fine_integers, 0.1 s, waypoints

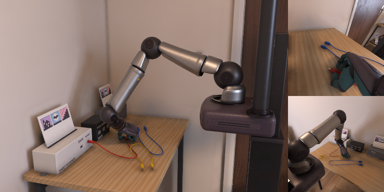R 533 -36 4, 30 -36 -88, -76 -65 1, 10, tips 17 29 106, 18 64 108, 6 44 74, -10 41 66, -22 39 60. Base. Camera 8 1177 551, 33 -91 -24, -94 -33 -1
53293,-3634,404,26029,-11903,6457,981,1721,2899,10612,1770,6406,10799,644,4355,7374,-995,4054,6591,-2151,3883,5952,0,0,0

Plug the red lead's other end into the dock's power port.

53275,-3666,-560,26048,-11874,6465,900,1723,2911,10693,1728,6416,10788,640,4406,7370,-999,4061,6552,-2152,3935,5976,-12,9,0
